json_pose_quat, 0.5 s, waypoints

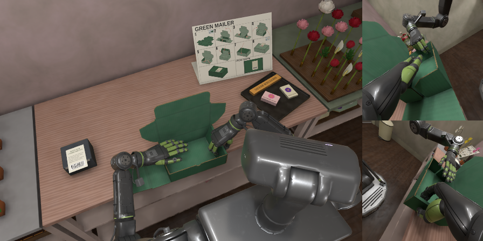R 396 -93 866, 0 -1 -100, 1 100 -1, 18, tips 16 34 122, 23 67 124, 6 67 124, -10 42 58, -21 41 52. L 428 131 853, 0 -38 -93, -14 92 -37, 29, tips 55 -104 74, 27 -143 97, 5 -153 102, -17 -145 97, -39 -122 86. Base. Camera -68 207 1806, 58 -17 -80, -35 -93 -6
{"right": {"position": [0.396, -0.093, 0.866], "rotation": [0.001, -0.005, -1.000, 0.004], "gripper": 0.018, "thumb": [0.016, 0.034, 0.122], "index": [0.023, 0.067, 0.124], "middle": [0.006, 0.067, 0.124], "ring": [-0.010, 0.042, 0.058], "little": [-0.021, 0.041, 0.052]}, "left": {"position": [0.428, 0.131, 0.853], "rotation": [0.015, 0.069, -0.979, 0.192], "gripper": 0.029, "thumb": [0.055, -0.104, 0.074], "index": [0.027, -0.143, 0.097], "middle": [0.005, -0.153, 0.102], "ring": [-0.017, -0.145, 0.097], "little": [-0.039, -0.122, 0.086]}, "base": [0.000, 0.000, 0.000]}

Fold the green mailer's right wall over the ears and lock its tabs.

{"right": {"position": [0.396, -0.098, 0.862], "rotation": [0.004, 0.008, -1.000, 0.009], "gripper": 0.001, "thumb": [0.019, 0.062, 0.110], "index": [0.022, 0.050, 0.119], "middle": [0.006, 0.052, 0.119], "ring": [-0.010, 0.043, 0.057], "little": [-0.021, 0.042, 0.052]}, "left": {"position": [0.430, 0.117, 0.858], "rotation": [0.009, 0.077, -0.997, 0.015], "thumb": [0.055, -0.104, 0.075], "index": [0.027, -0.144, 0.096], "middle": [0.004, -0.154, 0.102], "little": [-0.040, -0.123, 0.085]}}
